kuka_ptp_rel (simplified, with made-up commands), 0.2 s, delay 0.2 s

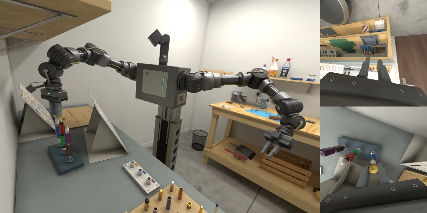R joints 109 3 -126 50 -75 37 -64, 667 -169 1064, 0 0 -100, 33 -94 0, 23. L joints 72 131 -110 88 -35 51 27, 94 702 974, 59 -32 -74, 54 84 7, 22. Torso joints 771. Base. Camera 917 616 1341, -79 -55 -28, -59 80 9

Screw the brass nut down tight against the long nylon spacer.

R: PTP_REL {A1 0.52, A2 0.06, A3 -1.24, A4 1.12, A5 1.48, A6 0.88, A7 22.39}
R: GRIP(15.8)
